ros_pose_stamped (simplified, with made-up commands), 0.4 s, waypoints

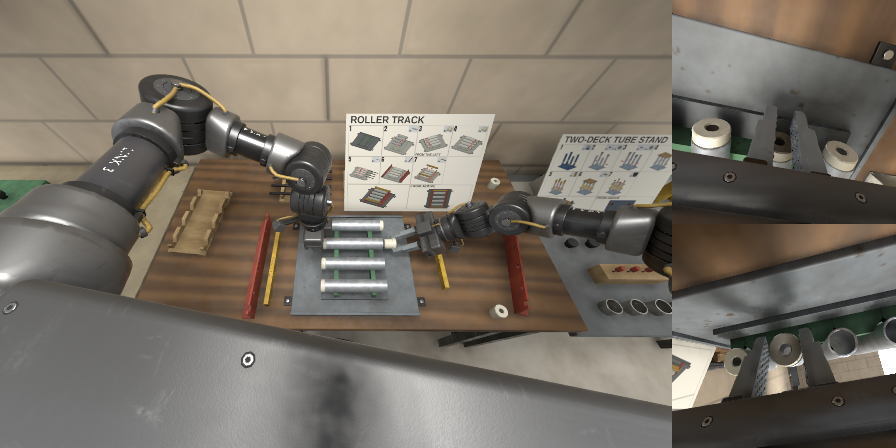R 468 -103 52, -13 77 -62, -98 -17 0, 31. L 428 125 50, 0 0 -100, 98 17 0, 16. Base. Head 10 57. Camera 119 12 661, 53 10 -84, 18 -98 0
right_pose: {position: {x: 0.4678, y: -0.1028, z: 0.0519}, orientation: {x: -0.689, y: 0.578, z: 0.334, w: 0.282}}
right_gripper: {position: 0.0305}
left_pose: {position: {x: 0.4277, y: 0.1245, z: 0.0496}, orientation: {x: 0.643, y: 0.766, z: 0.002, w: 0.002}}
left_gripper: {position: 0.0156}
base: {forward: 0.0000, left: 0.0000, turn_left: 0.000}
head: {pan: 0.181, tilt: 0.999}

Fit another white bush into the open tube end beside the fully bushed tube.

right_pose: {position: {x: 0.4664, y: -0.0986, z: 0.0515}, orientation: {x: -0.685, y: 0.580, z: 0.336, w: 0.286}}
right_gripper: {position: 0.0000}
left_pose: {position: {x: 0.4287, y: 0.1212, z: 0.0493}, orientation: {x: 0.643, y: 0.766, z: 0.002, w: 0.002}}
